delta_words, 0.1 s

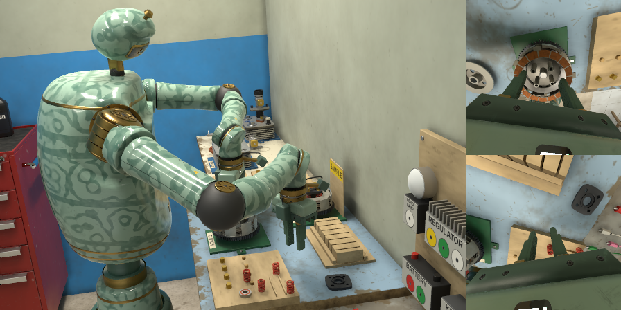R 109 601 1120, 1 100 1, 61 0 -79, 27. L -38 580 1307, 0 100 0, -24 0 -97, 64. Base. Camera 1519, -2 31 95, 100 7 0

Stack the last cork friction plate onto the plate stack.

R right 0 L down 2 near 1 tipaway 0 open 3 B500500500
